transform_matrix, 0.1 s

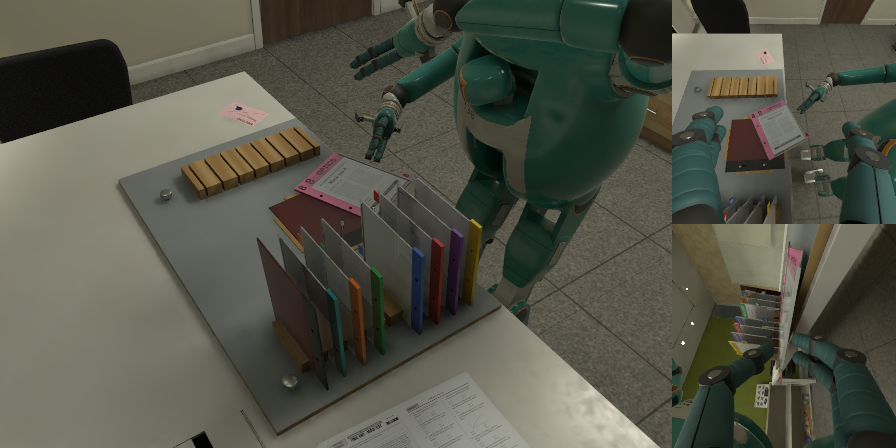R 207 -284 28, 78 62 -7, 4 -16 -99, 19, tips 0 -19 146, 12 16 146, -12 17 147. L 321 -101 387, -9 -71 -70, -99 13 0, 126, tips 0 75 145, 12 -74 147, -12 -74 147. Base. Camera 1027 722 947, -42 -61 -67, -82 58 0
right matrix: 0.624 0.044 0.780 0.207 -0.767 -0.159 0.622 -0.284 0.152 -0.986 -0.066 0.028; gripper: 0.019; thumb: 0.000 -0.019 0.146; index: 0.012 0.016 0.146; middle: -0.012 0.017 0.147
left matrix: -0.090 -0.992 -0.088 0.321 -0.695 0.126 -0.708 -0.101 0.714 -0.002 -0.701 0.387; gripper: 0.126; thumb: 0.000 0.075 0.145; index: 0.012 -0.074 0.147; middle: -0.012 -0.074 0.147
base: 0.000 0.000 0.000

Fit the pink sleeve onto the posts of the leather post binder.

right matrix: 0.557 0.007 0.831 0.212 -0.830 -0.036 0.557 -0.279 0.034 -0.999 -0.014 0.023; index: 0.012 0.017 0.146; middle: -0.012 0.018 0.147
